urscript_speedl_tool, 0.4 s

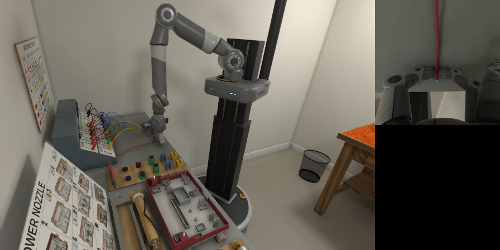R -151 604 1029, -10 98 14, -56 -17 81, 6, tips 0 -17 157, 30 121 161, 0 12 160, -30 124 157. Base. Camera 609, 3 43 90, 100 -6 0

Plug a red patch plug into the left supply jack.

speedl(in_tool([0.000, 0.004, -0.026, 0.00, 0.00, 0.00]), a=5)
rq_move(255)
set_thumb([0.000, 0.002, -0.003])
set_index([0.000, -0.025, 0.019])
set_middle([0.000, -0.005, -0.001])
set_ring([0.000, -0.024, 0.017])
set_base([0.000, 0.000, 0.000])
